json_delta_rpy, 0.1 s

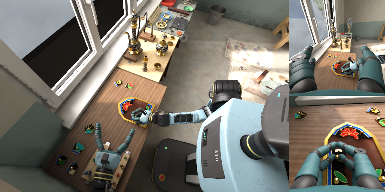R 452 -170 40, 77 -15 -62, -20 -98 -2, 0, tips 19 -6 130, 19 7 130, -19 12 131, -19 -11 132. L 475 21 339, 10 -99 -7, -99 -9 -8, 112, tips 19 66 131, 19 -66 131, -19 -66 131, -19 66 131. Base. Camera 362 142 869, 7 -49 -87, -97 -23 6

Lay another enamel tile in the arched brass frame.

{"right": {"position": {"x": 0.3, "y": 0.4, "z": -0.4}}}
